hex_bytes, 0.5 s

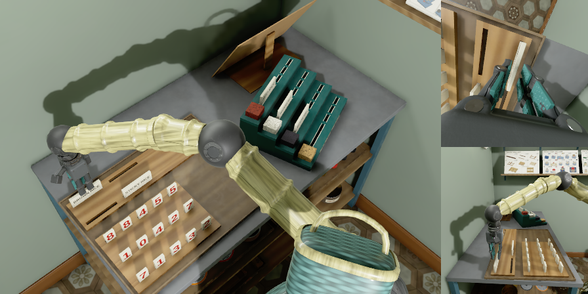R -446 1245 795, 0 100 0, -68 0 73, 22. Base. Camera 1337, 0 80 60, 100 0 0

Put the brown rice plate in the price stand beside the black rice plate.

8048059ED800800800CD4800800800
